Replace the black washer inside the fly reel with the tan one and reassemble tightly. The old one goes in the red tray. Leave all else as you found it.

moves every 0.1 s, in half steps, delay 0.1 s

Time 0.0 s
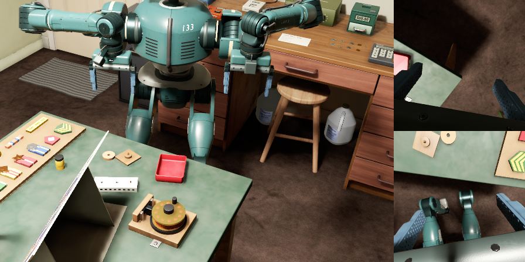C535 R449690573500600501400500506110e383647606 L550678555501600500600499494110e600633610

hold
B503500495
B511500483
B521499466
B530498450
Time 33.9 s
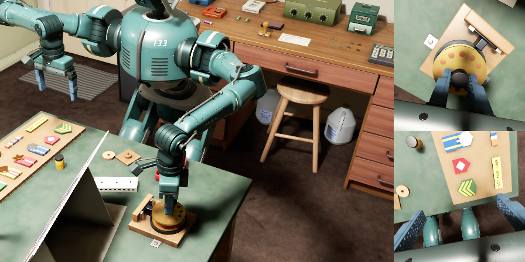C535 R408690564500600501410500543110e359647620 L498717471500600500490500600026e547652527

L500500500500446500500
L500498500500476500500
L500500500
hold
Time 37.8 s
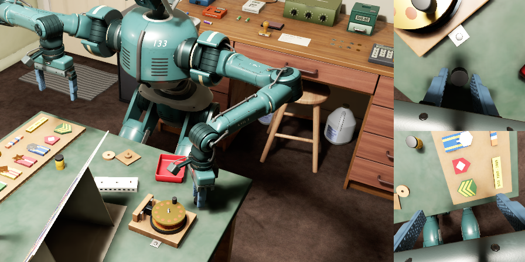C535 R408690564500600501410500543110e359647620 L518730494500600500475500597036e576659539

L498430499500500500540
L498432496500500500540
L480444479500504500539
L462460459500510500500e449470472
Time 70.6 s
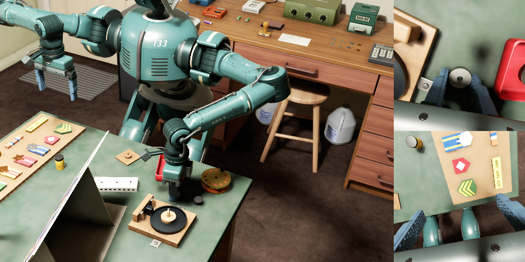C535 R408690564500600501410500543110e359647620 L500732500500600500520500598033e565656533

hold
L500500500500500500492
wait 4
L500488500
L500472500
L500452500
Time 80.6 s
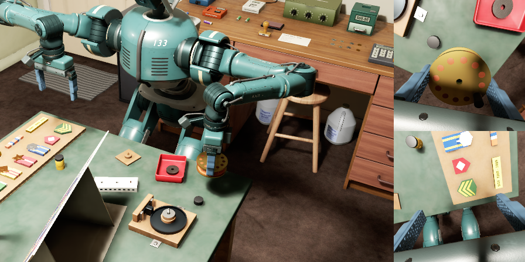C535 R408691564500600501410500543110e359647620 L524708506500600501513499599081e587661550

L434500413
L432500412
L434500413
L434502413
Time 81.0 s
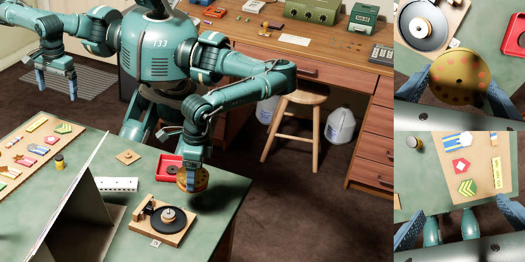C535 R408690564500600501410500543110e359647620 L510707488500600501512499599081e570653537

L441506420e408494461
L449512433
L469520457
L486526478
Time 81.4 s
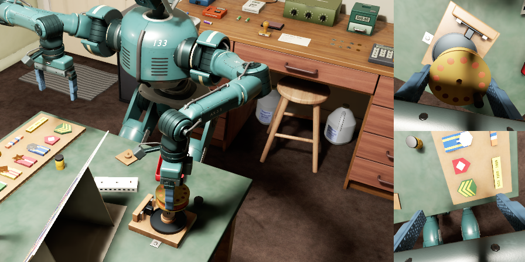C535 R408690564500600501410500543110e359647619 L499709472500600500512500599081e551651528

L497518493
L498506499
hold
hold
L500502500
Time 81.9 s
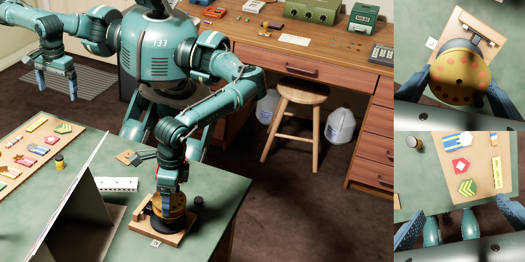C535 R408690564500600501410500543110e359647620 L498712471500600500512500599081e548653527

L500506500
L500508500
L500510500
L500510500
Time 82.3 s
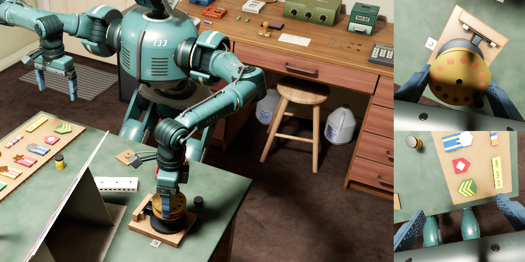C535 R408690564500600501410500543110e359647620 L498713471500600500513500599081e548654527

L500512500
L500512500
L500512500
L500510500
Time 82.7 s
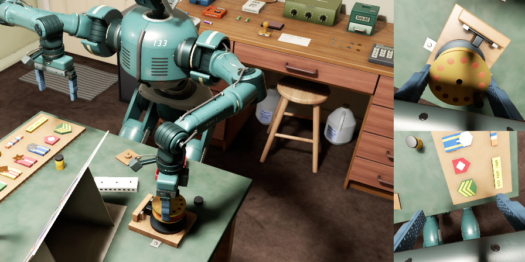C535 R408690564500600501410500543110e359647620 L498716471500600500513500599081e548655527

L500510500
L500512500
L500512500
L503512499
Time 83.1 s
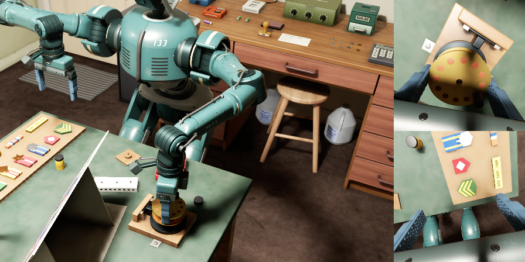C535 R408690564500600501410500543110e359647620 L498718471500600500513500599081e548656526

L501510498
L500510500
L500510500
L500512500
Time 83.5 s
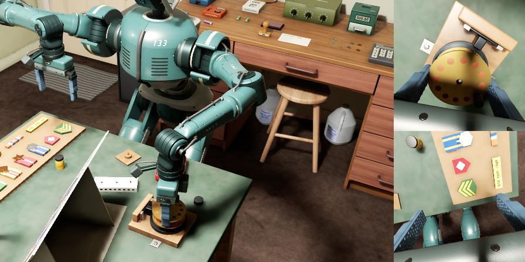C535 R408690564500600501410500543110e359647620 L498721471500600500513500599081e548657526

L500512500
L500512500
L500512500
L500514500
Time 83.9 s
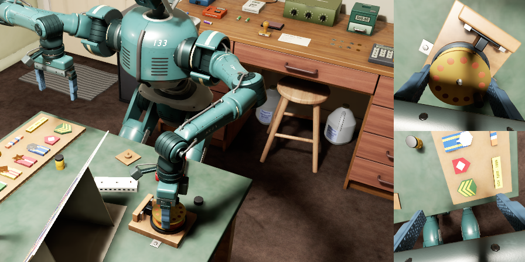C535 R408690564500600501410500543110e359647619 L498722471500600500513500599081e548658526

L500500500
hold
L500500500
hold
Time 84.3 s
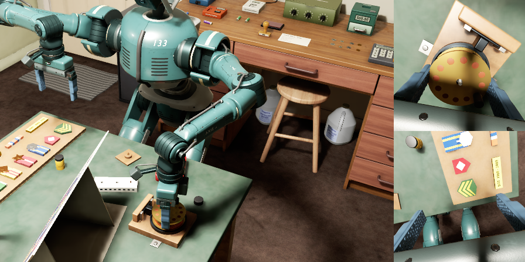C535 R408691564500600501410500543110e359647620 L498722471500600500513500599081e548658526

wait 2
L500500500
L500504500
L500506500
L500508500
L501508498
